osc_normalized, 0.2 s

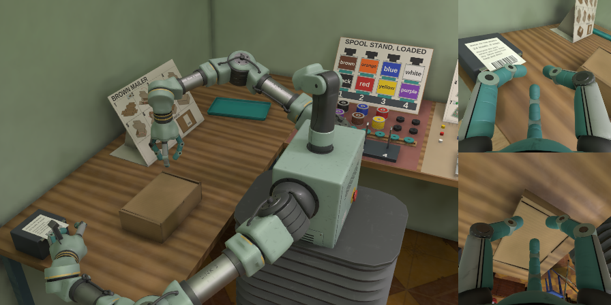R 551 -74 950, 0 0 -100, -100 3 0, 39, tips 0 -28 147, 24 14 147, -24 14 146. L 638 311 904, 60 -76 -24, -46 -57 68, 29, tips 0 23 146, 20 -11 146, -20 -12 146. Base. Camera -210 1035 1817, 36 -76 -54, -91 -43 -1

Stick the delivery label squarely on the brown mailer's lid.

[0.000, 0.000, 0.000, 0.000, 0.000, 0.000, 0.44, 0.000, 0.000, 0.000, 0.000, 0.000, 0.000, 0.000, 0.000, 0.000, 0.069, 0.003, -0.050, -0.027, -0.049, -0.019, 0.58, 0.000, 0.000, 0.000, 0.000, 0.000, 0.000, 0.000, 0.000, 0.000, 0.000, 0.000, 0.000]
